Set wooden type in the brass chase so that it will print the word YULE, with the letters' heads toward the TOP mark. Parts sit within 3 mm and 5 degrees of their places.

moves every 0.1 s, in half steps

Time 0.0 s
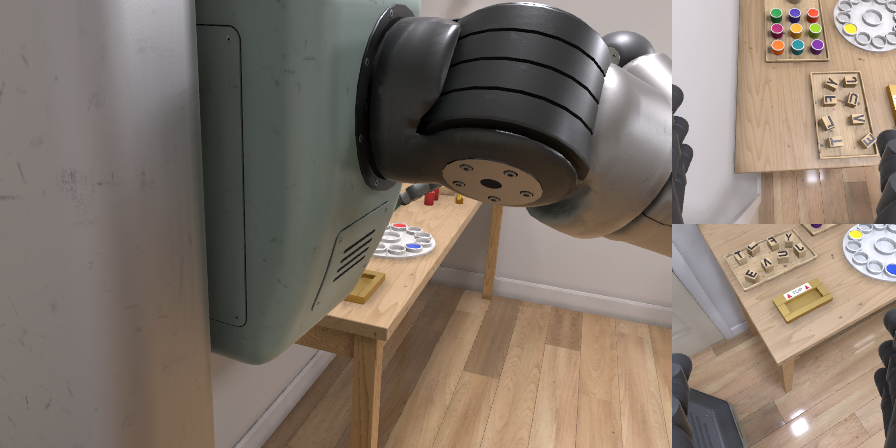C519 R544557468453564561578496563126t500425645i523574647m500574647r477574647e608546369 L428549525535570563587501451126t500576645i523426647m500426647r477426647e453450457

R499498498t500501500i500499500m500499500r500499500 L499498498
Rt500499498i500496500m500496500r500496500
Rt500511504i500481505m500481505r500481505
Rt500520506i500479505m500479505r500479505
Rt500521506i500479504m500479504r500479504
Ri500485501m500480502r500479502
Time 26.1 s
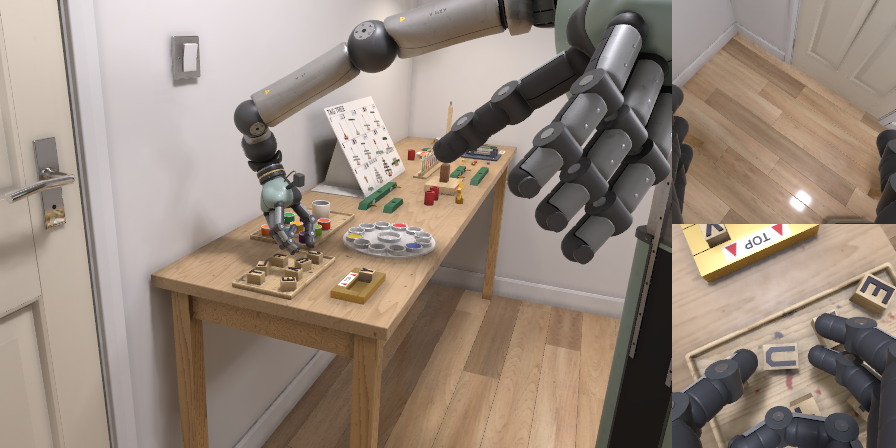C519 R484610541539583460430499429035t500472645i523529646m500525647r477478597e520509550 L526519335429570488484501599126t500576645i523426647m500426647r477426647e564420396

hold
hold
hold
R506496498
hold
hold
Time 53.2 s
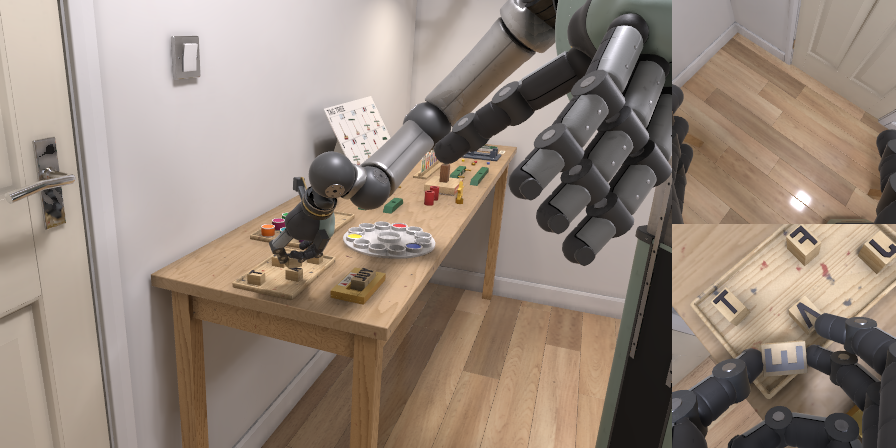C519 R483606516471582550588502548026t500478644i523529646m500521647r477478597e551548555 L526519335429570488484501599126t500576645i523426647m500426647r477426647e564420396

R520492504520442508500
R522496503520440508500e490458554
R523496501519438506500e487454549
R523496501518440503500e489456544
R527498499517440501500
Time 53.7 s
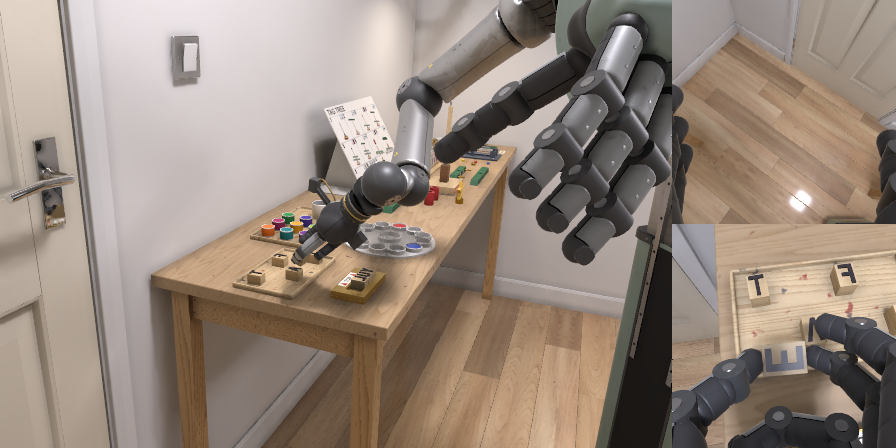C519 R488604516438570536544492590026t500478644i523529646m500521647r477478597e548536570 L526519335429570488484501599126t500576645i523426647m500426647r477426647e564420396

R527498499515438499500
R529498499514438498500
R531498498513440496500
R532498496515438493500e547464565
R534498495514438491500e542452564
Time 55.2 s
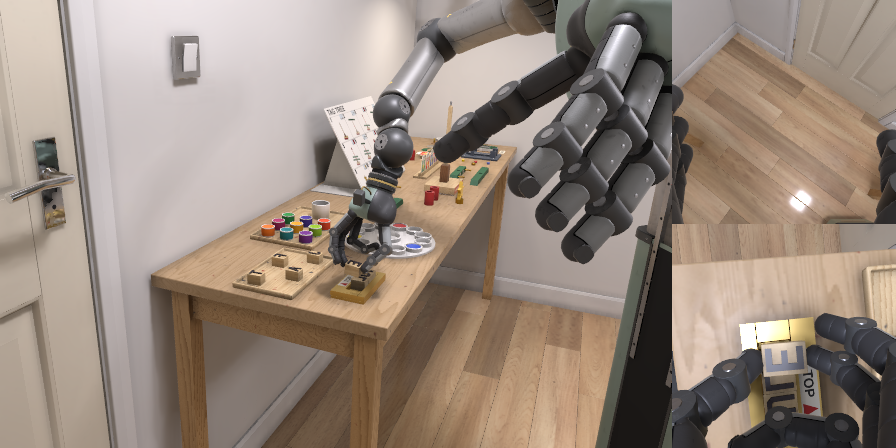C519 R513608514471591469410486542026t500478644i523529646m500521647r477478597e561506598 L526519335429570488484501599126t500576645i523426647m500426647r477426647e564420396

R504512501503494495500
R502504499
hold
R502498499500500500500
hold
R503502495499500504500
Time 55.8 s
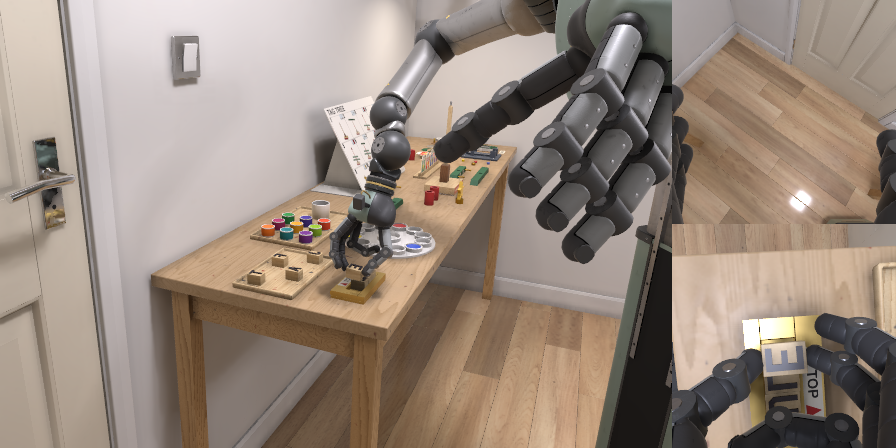C519 R513609514473591469409487541026t500478644i523529646m500521647r477478597e560507597 L526519335429570488484501599126t500576645i523426647m500426647r477426647e564420397

R504506494499502509500
R505508496
R504510499499500503500
R502512499
R503514501
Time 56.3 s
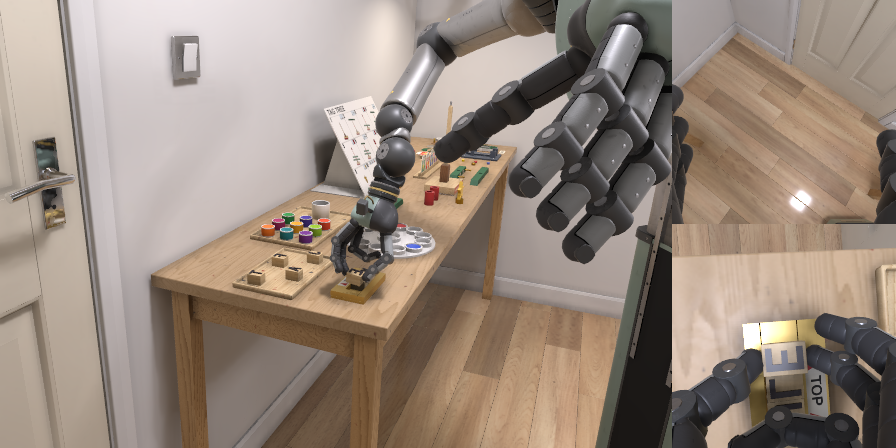C519 R513612513470590468410484541026t500478644i523529646m500521647r477478597e560509597 L526519335429570488484501599126t500576645i523426647m500426647r477426647e564420396

R503512503
R506508504
R503506503
R503504501
R502504499
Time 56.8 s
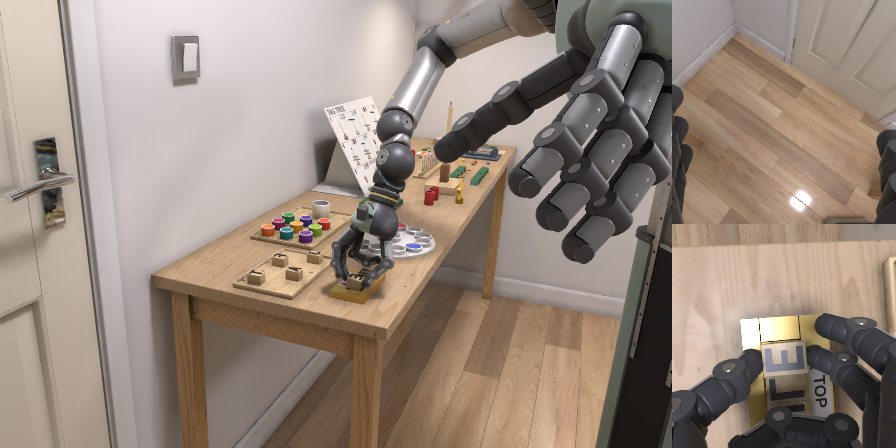C519 R514615514470590468410484541026t500478644i523529646m500521647r477478597e561510597 L526519335429570488484501599126t500576645i523426647m500426647r477426647e564420396

R502504499
R504502499
R506500498
R504500499496500495500
R500502500492502490500
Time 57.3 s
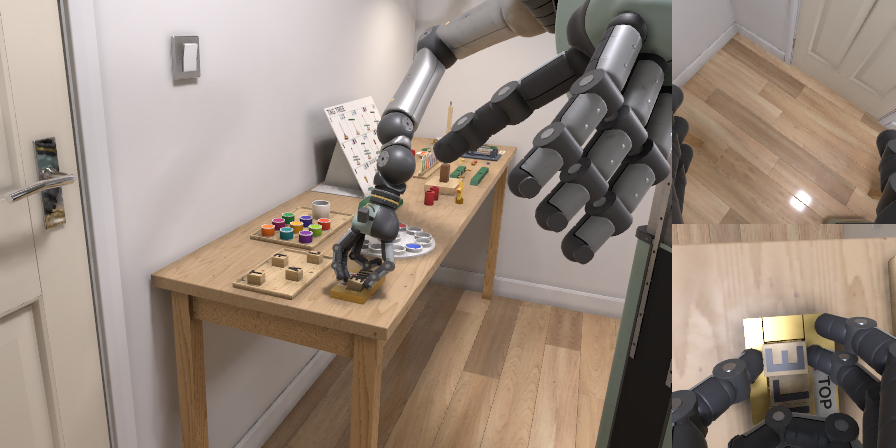C519 R514616514471590467410486541026t500478644i523529646m500522647r477478597e561510597 L526519335429570488484501599126t500576645i523426647m500426647r477426647e564420396

R497502503487502487500
R497502503485500488500
R499502503489500493500
R501500502494500500500
hold
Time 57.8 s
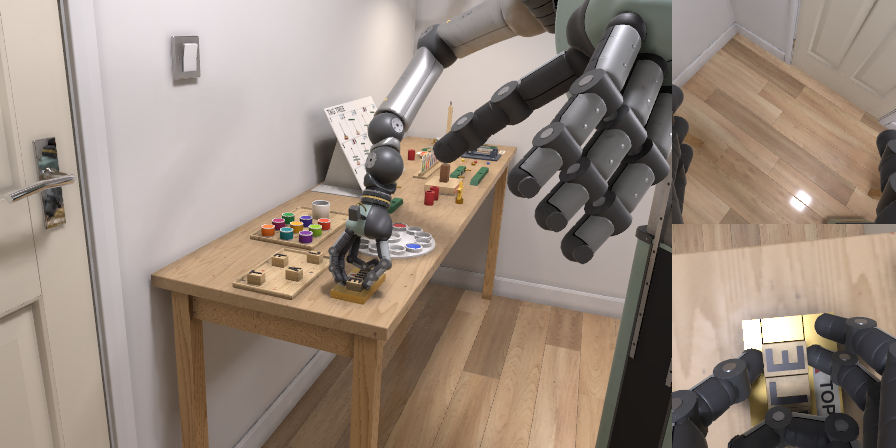C519 R514617514477588459410497543026t500478644i523529646m500522647r477478597e561509598 L526519335429570488484501599126t500576645i523426647m500426647r477426647e564420396

hold
hold
hold
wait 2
R503498497
hold
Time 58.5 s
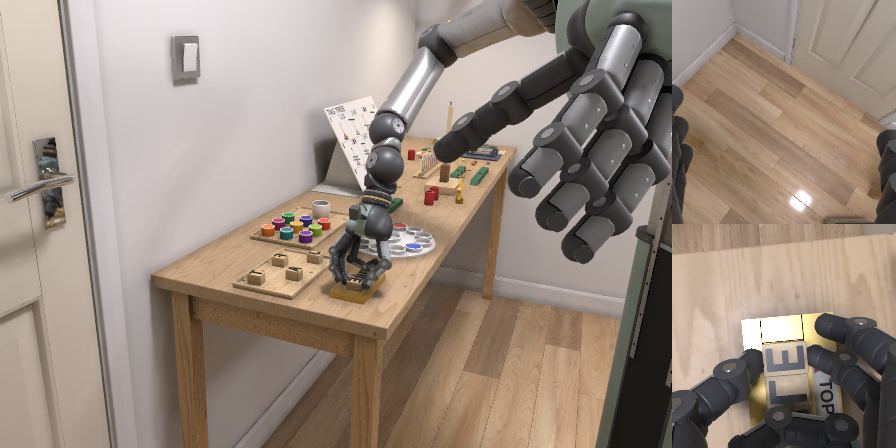C519 R514617514477588458410496543026t500478644i523529646m500522647r477478597e561509598 L526519335429570488484501599126t500576645i523426647m500426647r477426647e564420396

hold
hold
Rt500487500m500508500
hold
Rt500487499
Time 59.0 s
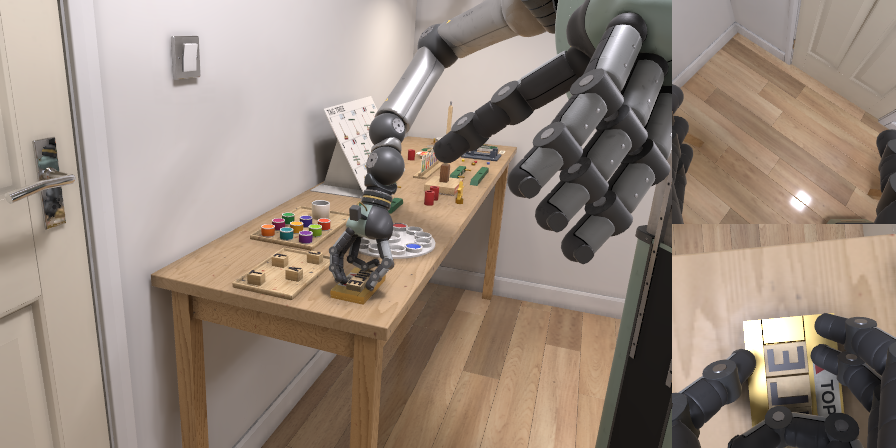C519 R514617514477588458410496543041t500469644i523529646m500528647r477478597e561509598 L526519335429570488484501599126t500576645i523426647m500426647r477426647e564420396

Rt500493500m500505500
Rt500499500m500501499
Rt500501501
Rt500502501
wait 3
R498500501
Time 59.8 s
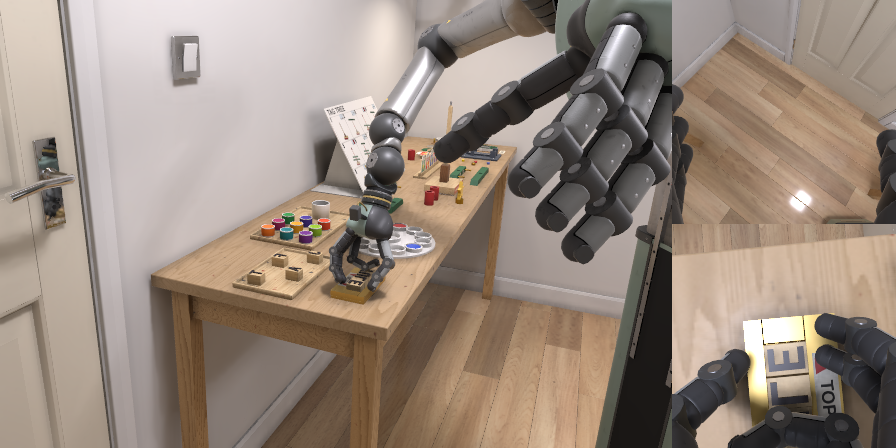C519 R514617514477588458410496543045t500467645i523529646m500529646r477478597e561509598 L526519335429570488484501599126t500576645i523426647m500426647r477426647e564420396

R496496501
R498482501
R503464503
R509444510498500501500
R514430518
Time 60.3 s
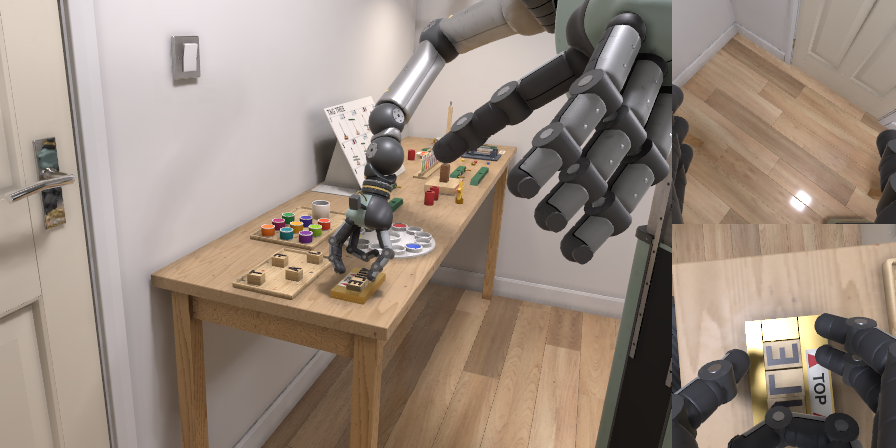C519 R513612515477588458410496543045t500467645i523529646m500529646r477478597e563505600 L526519335429570488484501599126t500576645i523426647m500426647r477426647e564420396

R518420530497500499500
R521418539497500497500
R523424543495500497500
R519436540
R516452529497500499500
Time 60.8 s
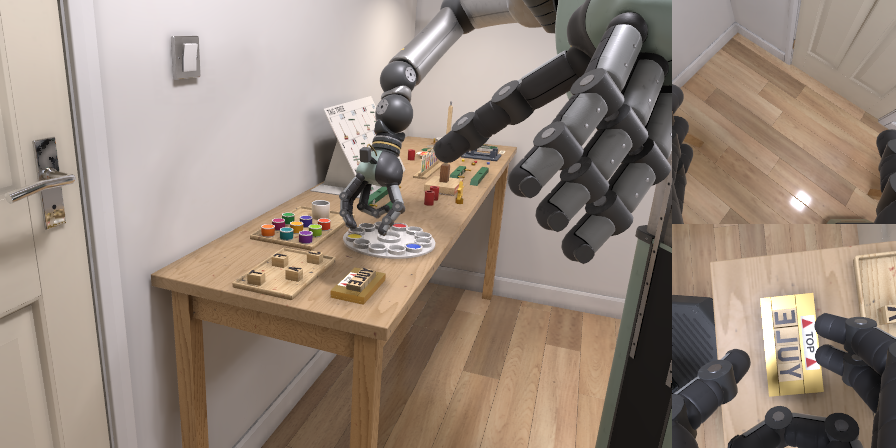C519 R519590525478587456410499543045t500467645i523529646m500530646r477478597e575488607 L526519335429570488484501599126t500576645i523426647m500426647r477426647e564420396

R511466520
R506482511
hold
hold
hold
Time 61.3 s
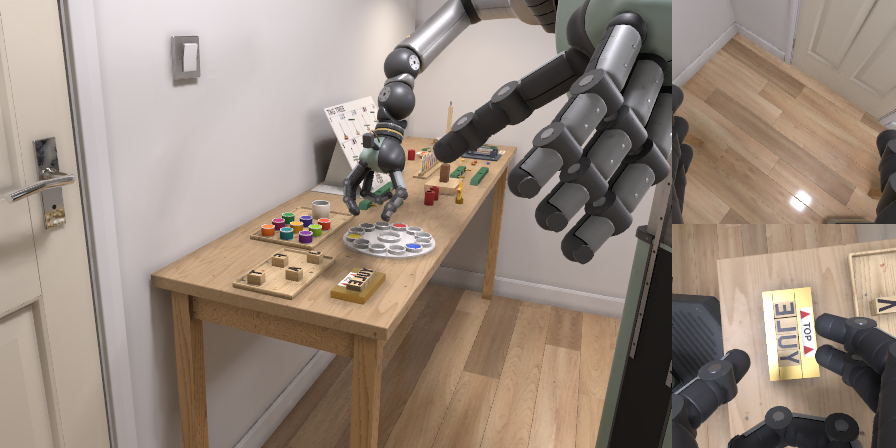C519 R520585528478587455410500543045t500467645i523529646m500530646r477478597e579484608 L526519335429570488484501599126t500576645i523426647m500426647r477426647e564421396

hold
hold
hold
hold
hold
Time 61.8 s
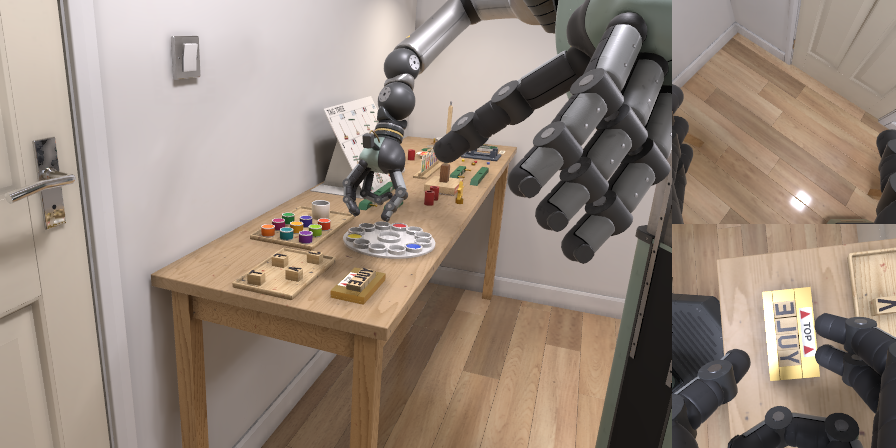C519 R520586528478587455410500543045t500467645i523529646m500530646r477478597e579484608 L526519335429570488484501599126t500576645i523426647m500426647r477426647e564420397

hold
hold
hold
hold
hold
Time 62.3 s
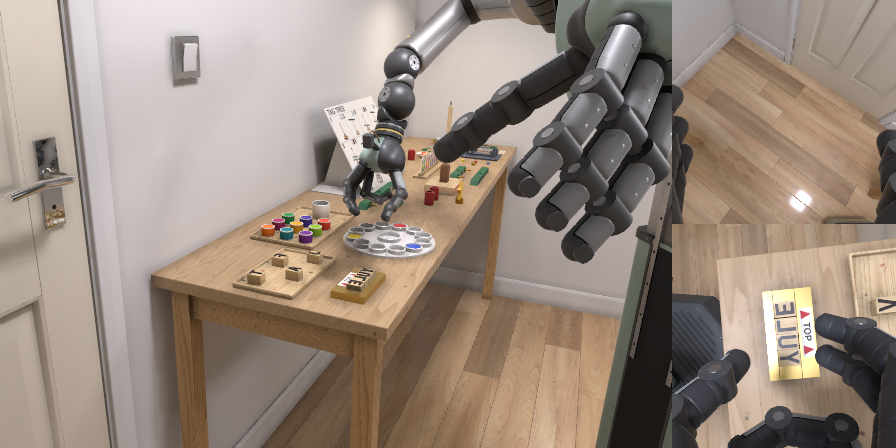C519 R520586528478587455410500543045t500467645i523529646m500530646r477478597e579484608 L526519335429570488484501599126t500576645i523426647m500426647r477426647e564420397

done
